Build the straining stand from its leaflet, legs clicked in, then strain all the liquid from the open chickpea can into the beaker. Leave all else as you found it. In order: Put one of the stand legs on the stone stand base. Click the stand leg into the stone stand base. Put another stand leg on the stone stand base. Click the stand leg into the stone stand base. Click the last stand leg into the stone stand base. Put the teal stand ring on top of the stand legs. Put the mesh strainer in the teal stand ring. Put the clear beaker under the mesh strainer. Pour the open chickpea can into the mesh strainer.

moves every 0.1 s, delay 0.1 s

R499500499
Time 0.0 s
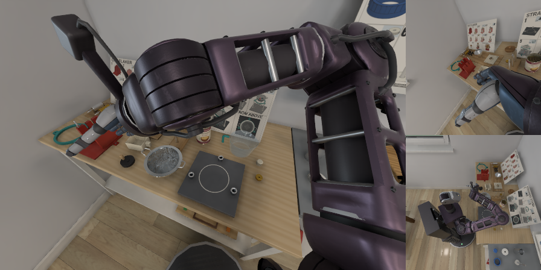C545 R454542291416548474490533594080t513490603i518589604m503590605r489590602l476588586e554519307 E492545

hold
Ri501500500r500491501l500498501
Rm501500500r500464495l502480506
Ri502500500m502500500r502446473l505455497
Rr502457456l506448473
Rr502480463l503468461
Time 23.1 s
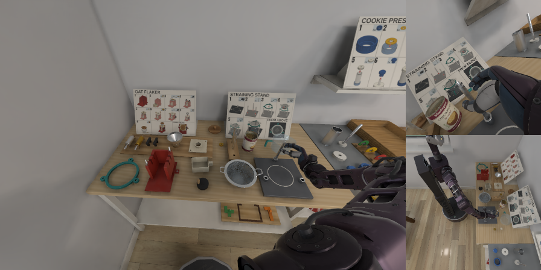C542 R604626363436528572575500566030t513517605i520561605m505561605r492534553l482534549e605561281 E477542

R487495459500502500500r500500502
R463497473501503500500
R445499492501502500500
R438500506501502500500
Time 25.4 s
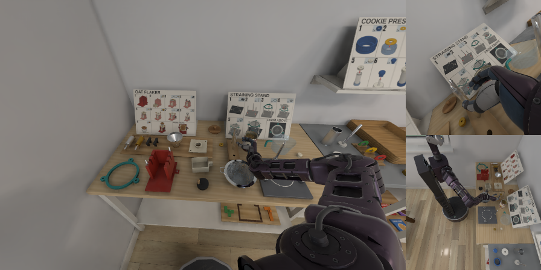C542 R551628378443526578580500560031t513517605i520561605m506562605r492534556l482534549e593576295 E477542

R487505515t500501500i500499500m499500500
R492503509t500506499i500497499m500498499r500500499l500500499
Rt499501500i500499500m500499500l500500499
Rl500501500
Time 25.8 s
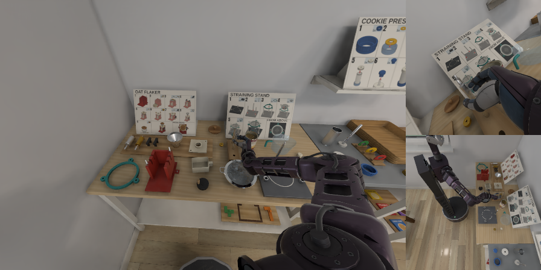C542 R547630384443526578580499560024t513522604i520558605m505559605r492534556l482533550e589579298 E477542

Rt500503500i500496500m500496500l500500501
Rt500504500i500495500m500496500r500500501
Rt500504500i500495500m500496500
R499499499t500504500i500495500m500496500
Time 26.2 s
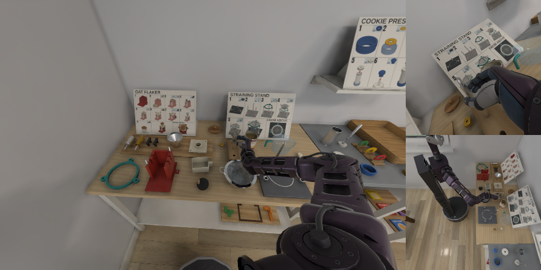C542 R547630384443526578580499560014t513526604i520553605m505554605r492533555l482533550e589580299 E477542

Rt500504500i500495500m500496500
Rt500504500i500494500m500496500
Rt500499500i500499500m500496501
Rm500496500
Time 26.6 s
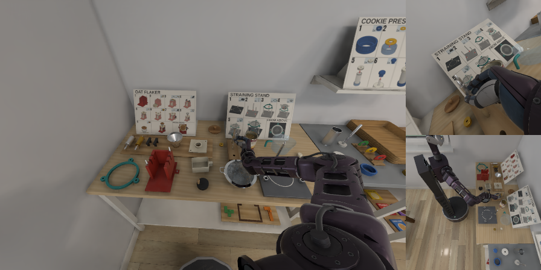C542 R547630384443526578580499560008t513528605i521549606m505549605r492533556l482533551e589580299 E477542

hold
Rt501509498i499494499m500499499r500500499l500500499
Rt501516496i498491498m500497498r500500498l500500498
Rt502519494i498490497m499495497r500500497l501500498
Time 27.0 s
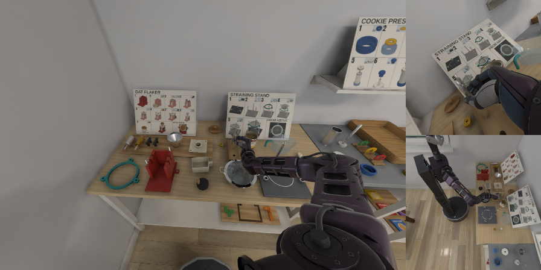C542 R547630384443526578580499560007t513528605i520548606m505548605r492533555l482533550e589579299 E477542

Rt501517494i498490496m499494496l501500498
Ri498489495m499493496r500500498l501500498
Ri498489496m500494497r500500498
Rr500500498l500500498
hold
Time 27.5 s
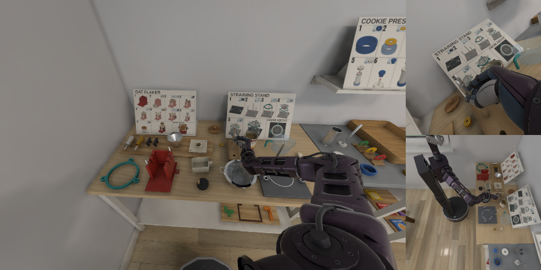C542 R547630384443526578580500560005t513529605i521548606m505547604r492533552l483533547e589580299 E477542

Rr500500498l500500498
R499494499
R499485500t502516494m500495498r500500498l500501498
R499474500500500500500
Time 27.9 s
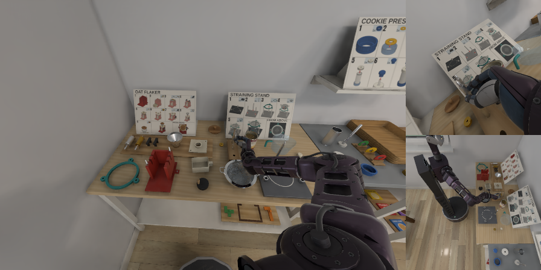C542 R547629384443526578580500560005t513529605i521548606m505547604r492533550l482533545e589579298 E477542

R500467500
R506465494500499500500i497488495r500501499l500501499
R518466487500496500500
R532473478500494499500
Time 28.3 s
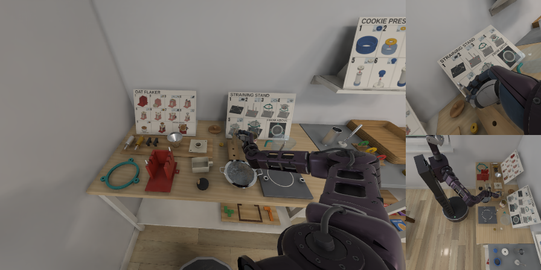C542 R548617383442527577580500560005t511530604i521547606m506548605r492534548l482534544e593573296 E477542

R542484471500492499500
R545494465500491499500t504516495m499494498r500501499
R543498461499490500500
R538498457499489500500
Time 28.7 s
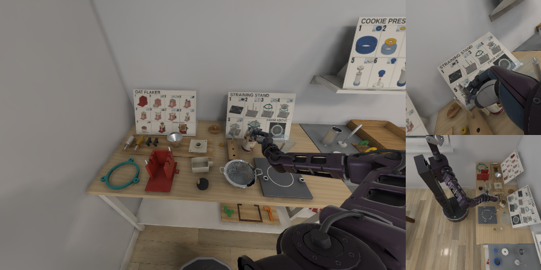C542 R563612372435527571574499568004t511530604i521547606m506547605r492534548l482535543e603562285 E477542

R532498453499489500500
R526499449499490499500t505516494r499501500e510474470
R519499446500490499500
R514501447500491500500
